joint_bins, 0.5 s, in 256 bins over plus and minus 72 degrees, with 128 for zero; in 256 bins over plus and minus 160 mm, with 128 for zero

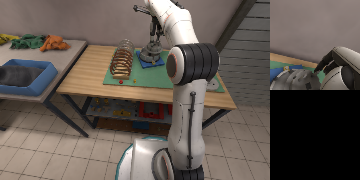R joints -12 27 61 -47 76 24, 780 89 930, -1 -1 -100, 89 -46 0, 49, tips 22 19 177, 22 114 178, 9 64 89, -14 61 80, -31 59 72. Torso joints 253. Base. Head 5 52. Camera 17 164 1313, 62 6 -78, 9 -100 0

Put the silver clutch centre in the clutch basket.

125 129 130 127 125 132 64 128 128 128 128 128 128 128 128 128 128 128 128 128 128 128 128 128 128 128 128 128
